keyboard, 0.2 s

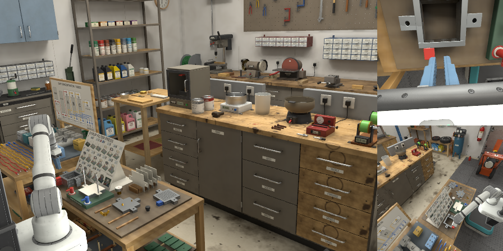R -829 810 1918, 13 99 2, 75 -8 -66, 13. Base. Camera 954, -1 29 96, 100 5 0

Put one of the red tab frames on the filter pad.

> a9 f15 w10 k1 e2 j5
